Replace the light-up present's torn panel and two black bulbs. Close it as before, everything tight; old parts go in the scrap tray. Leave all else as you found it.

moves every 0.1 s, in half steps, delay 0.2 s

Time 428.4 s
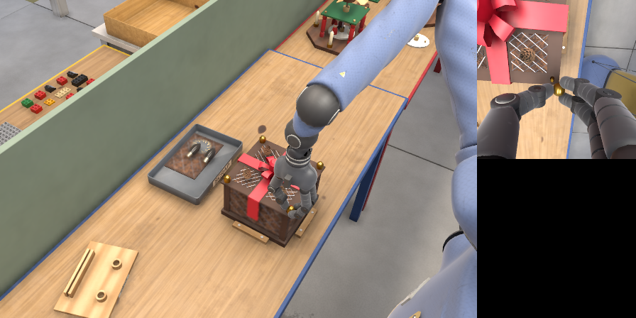C546 R540739446500600500584500446007t500485676i515515677m485515678e619608504

R497498508
R497498508
R497498508
R498498506
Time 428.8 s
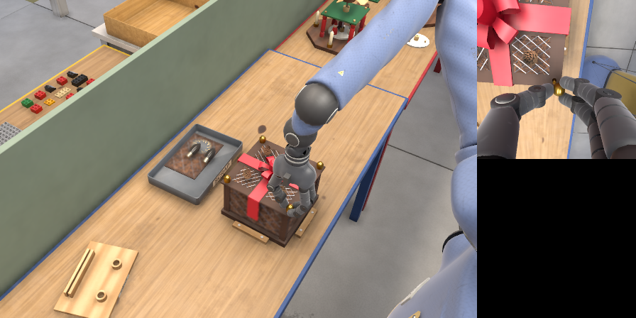C546 R539739447500600500584500446007t500485676i515515677m485515678e620608505

R498502503
R499506502
R500508500e504520512
R501508498e505528518
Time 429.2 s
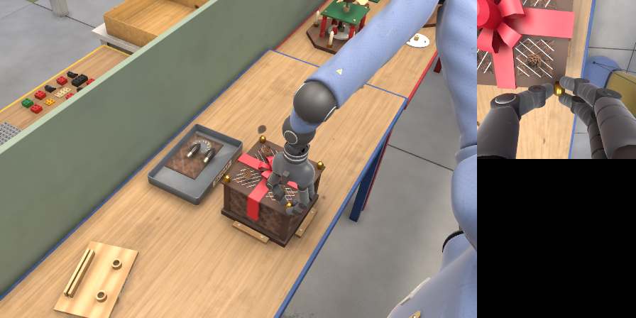C546 R539740449500600500584500446007t500485676i515515677m485515678e620609505

R500508497e503534520
R500506497e503532517
R500504497e504522512
hold
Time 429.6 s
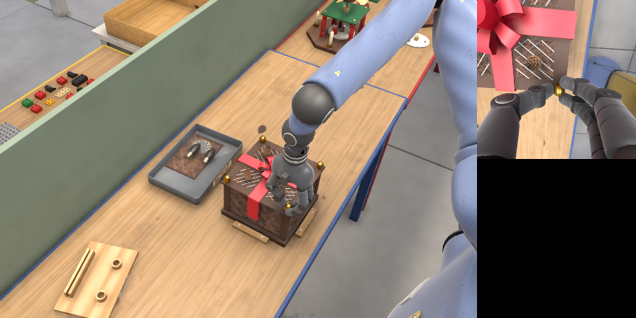C546 R538742449500600500584500446007t500485676i515515677m485515678e619615508

R501498496
hold
Rt500506498i500496499m500494498
Rt500503499i500498499m500497499
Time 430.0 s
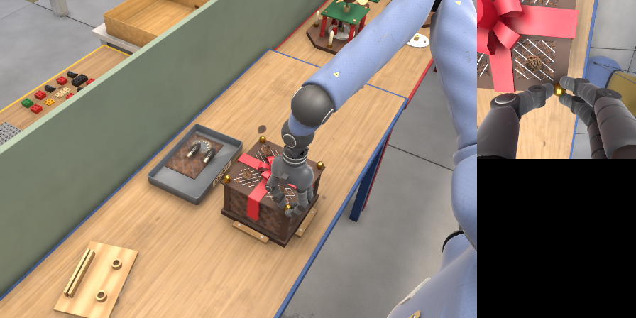C546 R538742449500600500584500446007t500485676i515515677m485515678e619615508

Rt500499500i500501500m500501500
Rt500498500i500502500m500502500
Rt500497500i500503500m500503500
Rt500496500i500504500m500504500
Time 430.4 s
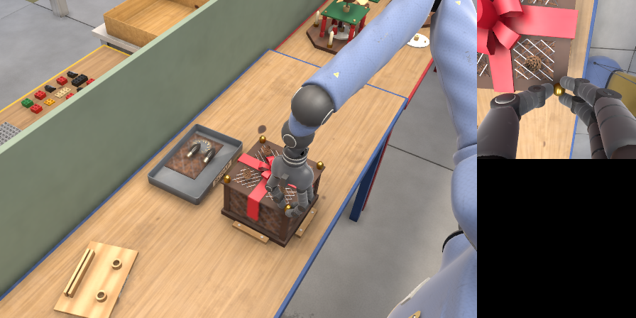C546 R539743449500600500584500446009t500484677i515515678m485515678e619615508

Rt500495500i500505500m500505500
R501484496
R501466496
R512464489t500499500
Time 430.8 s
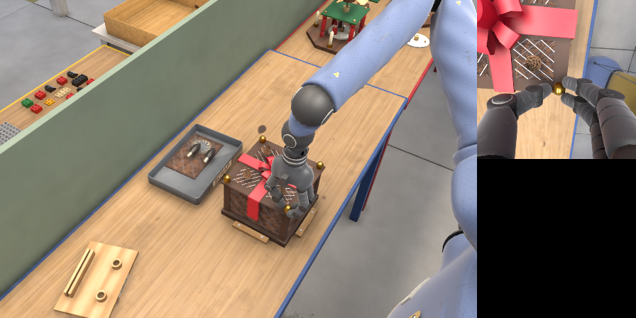C546 R539743449500600500584500446018t500479677i515519678m485519678e619615508

R527476480t500499500
R529490479
R524502483500500500500e515502503
R512510489
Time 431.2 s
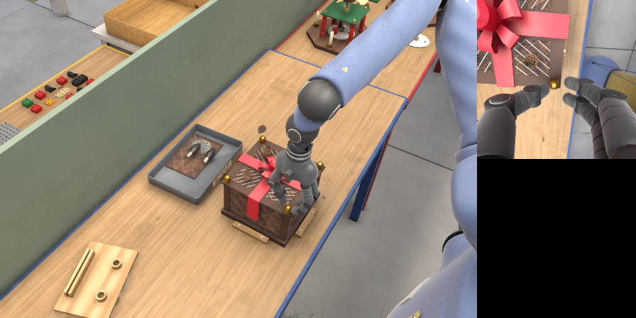C546 R542737447500600500584500446022t500477677i515522678m485522678e624613508

R505514493
R501516496
R502520497
R503520495
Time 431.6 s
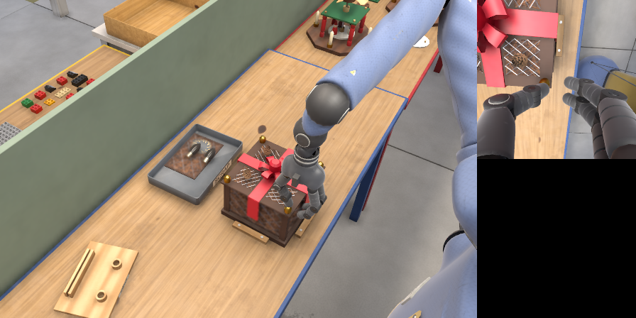C546 R544738446499600500584501446022t500477676i515522678m485522678e624613508

hold
R503518495t500498502
Rt500498503
Rt500495503i500503500m500503500
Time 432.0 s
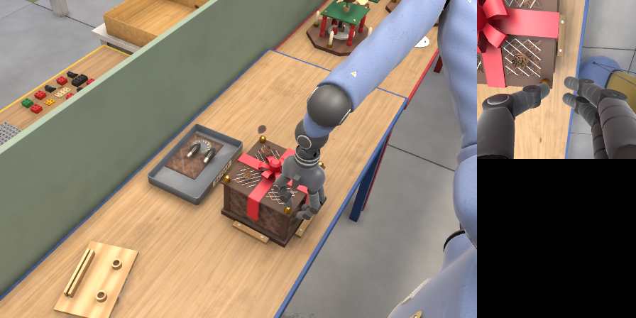C546 R544739446498600501584503446021t500478675i515522678m485522678e624613508

R503504495t500484503i500512500m500512500
R503484495t500472502i500520500m500520500
R501454496t500465500i500525500m500525500e524480490
R501420496t500482499e540462482
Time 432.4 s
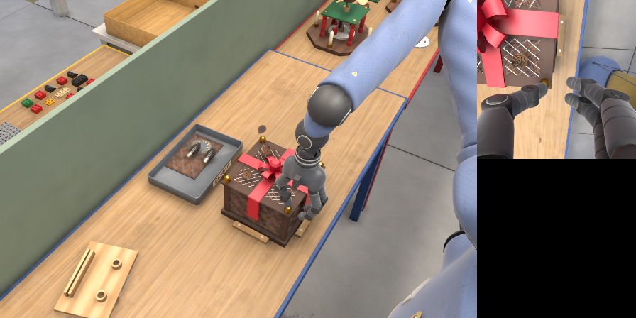C546 R544739446499600501584502446037t500469677i515529678m485528678e624613508

R503404495t500495499e545458478
R505402493t500503500e547460479
R505406493t500503500e543462477
R503414495e539468479
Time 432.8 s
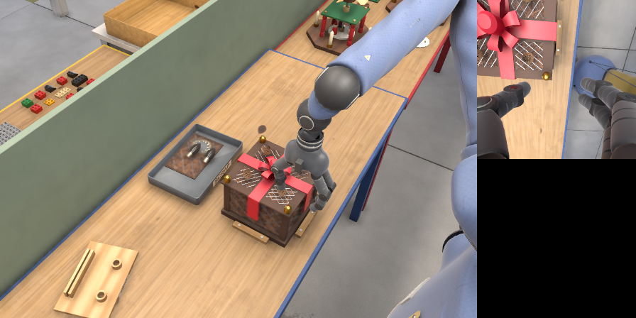C546 R545722445499600500584501446081t500446677i515549678m485549678e630606504

R503428495e532476483
R503450495e522486489
R502472497
R501488496
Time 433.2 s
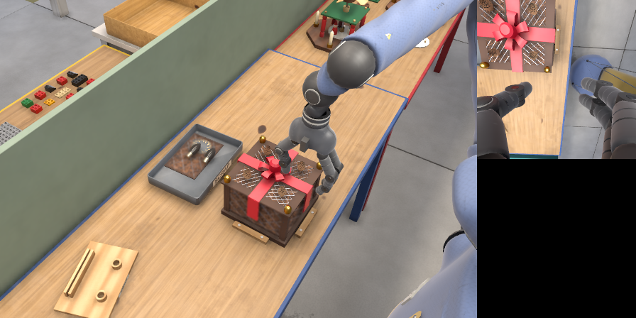C546 R546705445500600500584500446080t500448677i515550678m485550678e639597499

hold
R500498497
hold
hold
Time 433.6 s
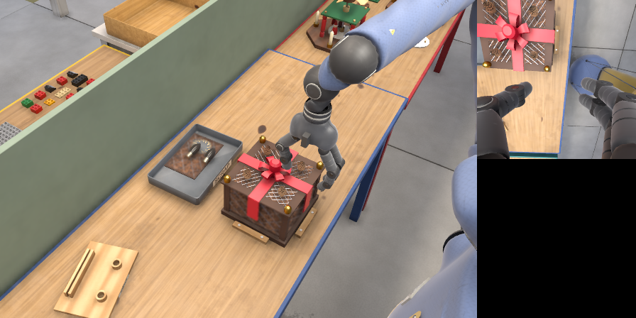C546 R546704445500600500584500446080t500448677i515550678m485550678e639597498

hold
hold
hold
hold
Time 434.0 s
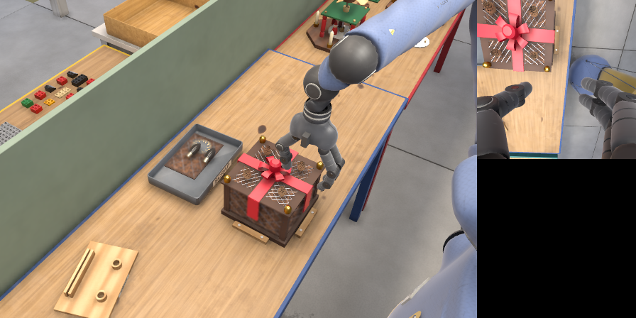C546 R546704445500600500584500446080t500448677i515550678m485550678e639597498

hold
hold
hold
hold
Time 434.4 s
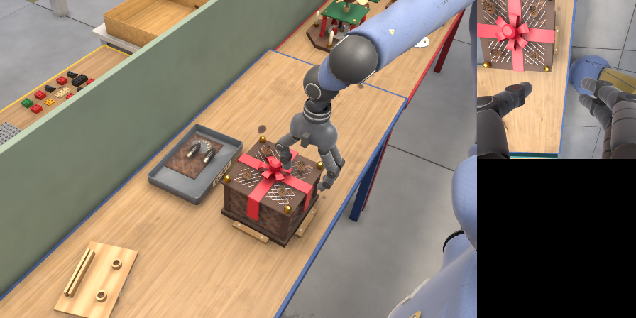C546 R546704445500600500584500446080t500448677i515550678m485550678e639597498

done
